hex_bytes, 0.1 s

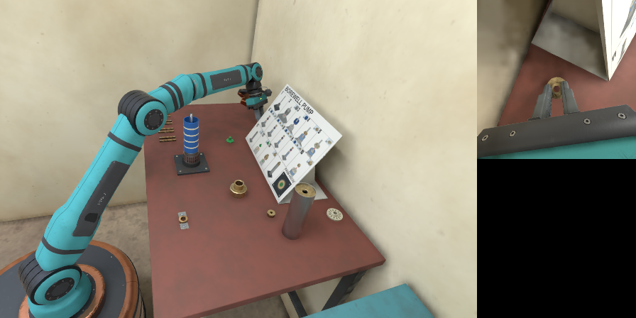R 169 567 1113, 33 91 -24, -59 0 -80, 18. Camera 624, 6 58 81, 99 -11 0

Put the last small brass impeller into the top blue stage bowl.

85D8EF6FA7E47FF846E0A
